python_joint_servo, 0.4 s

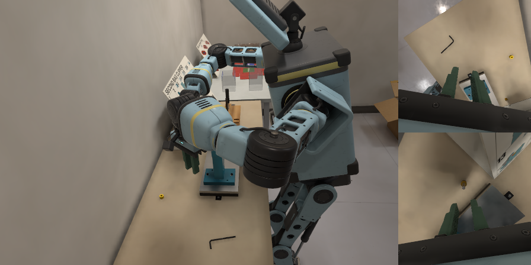R joints 105 25 -108 99 -90 73 -69, 443 -92 126, 0 0 -100, -59 -80 0, 24. L joints 137 70 -115 122 -76 90 -80, 363 339 292, 0 0 -100, 77 -64 0, 25. Torso joints 499. Base. Camera 174 1039 851, 18 -84 -52, -98 -15 -11
right.servo_j([1.825, 0.431, -1.891, 1.731, -1.579, 1.270, -1.210])
right.gripper.move(0.024)
left.servo_j([2.386, 1.219, -2.011, 2.135, -1.333, 1.578, -1.394])
left.gripper.move(0.025)
torso.move(0.499)
base.move(0.000, 0.000, 0.000)

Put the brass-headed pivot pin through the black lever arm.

right.servo_j([1.750, 0.420, -1.933, 1.642, -1.629, 1.204, -1.378])
